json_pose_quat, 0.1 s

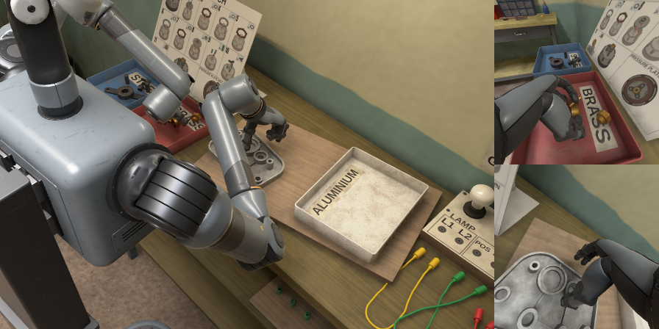R 538 -26 63, -10 2 -99, 96 -24 -10, 78, tips 17 -1 123, 28 95 125, 6 94 124, -13 40 67. L 475 233 30, 52 -10 -85, -1 -99 11, 15, tips 17 -25 108, 26 -66 110, 6 -45 63, -14 -43 56. Camera -230 -613 969, 54 44 -72, 65 -76 2
{"right": {"position": [0.538, -0.026, 0.063], "rotation": [0.039, -0.788, -0.614, 0.033], "gripper": 0.078, "thumb": [0.017, -0.001, 0.123], "index": [0.028, 0.095, 0.125], "middle": [0.006, 0.094, 0.124], "ring": [-0.013, 0.040, 0.067]}, "left": {"position": [0.475, 0.233, 0.030], "rotation": [0.053, 0.961, 0.011, 0.270], "gripper": 0.015, "thumb": [0.017, -0.025, 0.108], "index": [0.026, -0.066, 0.110], "middle": [0.006, -0.045, 0.063], "ring": [-0.014, -0.043, 0.056]}}

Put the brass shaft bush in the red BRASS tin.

{"right": {"position": [0.538, -0.026, 0.047], "rotation": [0.039, -0.788, -0.614, 0.032], "gripper": 0.072, "thumb": [0.017, 0.001, 0.123], "index": [0.028, 0.092, 0.125], "middle": [0.006, 0.092, 0.124], "ring": [-0.013, 0.040, 0.066]}, "left": {"position": [0.474, 0.233, 0.055], "rotation": [0.053, 0.961, 0.012, 0.270], "gripper": 0.022, "thumb": [0.017, -0.020, 0.108], "index": [0.026, -0.072, 0.110], "middle": [0.006, -0.043, 0.070], "ring": [-0.014, -0.041, 0.062]}}
